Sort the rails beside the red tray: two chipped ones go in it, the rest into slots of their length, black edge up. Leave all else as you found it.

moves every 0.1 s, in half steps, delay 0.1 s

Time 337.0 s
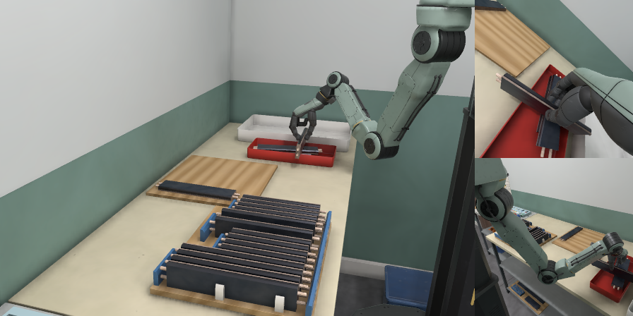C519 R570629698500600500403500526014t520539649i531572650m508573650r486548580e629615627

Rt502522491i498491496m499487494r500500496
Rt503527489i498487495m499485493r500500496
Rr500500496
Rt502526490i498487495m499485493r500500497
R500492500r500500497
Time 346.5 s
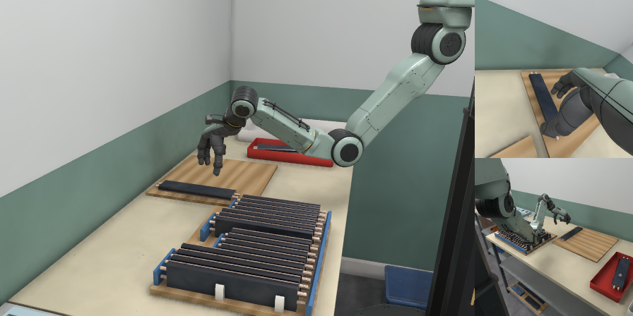C519 R479620581487599497463498593075t520509649i531603650m508603650r487549579e581601572

R467492550501558502500
R471494544501552502500
R474494539501546502500
R475494533501542502500
R479494528502534500500
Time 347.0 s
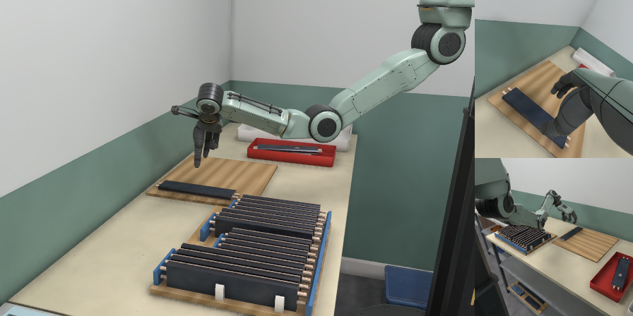C519 R471618594486599505514497599075t520509649i531603650m508603650r487549579e564583573

R487496521500524500500
R493498513500514502500
hold
hold
hold
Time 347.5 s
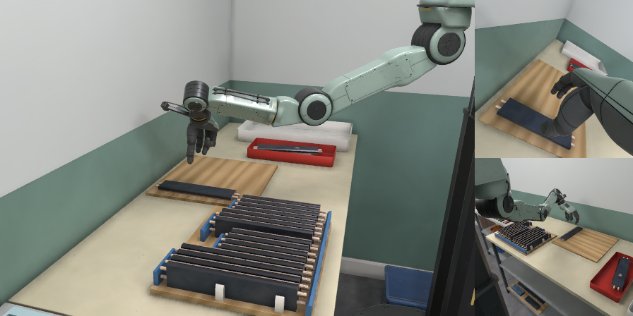C519 R468617599486599508530497595075t520509649i531603650m508603650r487549579e556570574

hold
R500504500
R500516500e498512500
R500532500e498528500
R500544500e500538500
R500544500e500538500
